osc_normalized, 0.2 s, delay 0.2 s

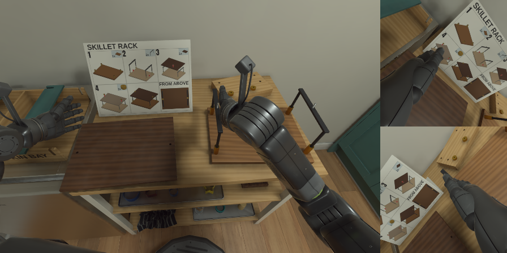R 446 53 755, 31 85 -42, 75 -49 -44, 28, tips 56 104 74, 26 141 100, 5 153 102, -17 145 97, -39 121 88. L 395 374 716, 61 -71 -35, -57 -70 43, 30, tips 56 -104 74, 27 -143 97, 5 -154 102, -18 -142 102, -39 -121 88. Base. Head 10 50. Camera 67 15 1118, 63 11 -77, 17 -99 0

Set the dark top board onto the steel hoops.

[-0.021, 0.244, -0.160, 0.121, 0.196, 0.095, 0.39, 0.000, 0.000, 0.000, -0.001, 0.010, -0.010, 0.000, 0.000, 0.000, 0.000, 0.000, 0.000, 0.000, 0.000, 0.000, -0.112, 0.140, -0.065, -0.110, 0.041, 0.033, 0.38, 0.000, 0.000, 0.000, 0.000, 0.000, 0.000, 0.000, 0.000, 0.000, 0.000, 0.000, 0.000, 0.000, 0.000, 0.000, 0.000, 0.000, 0.000, 0.000, 0.000]
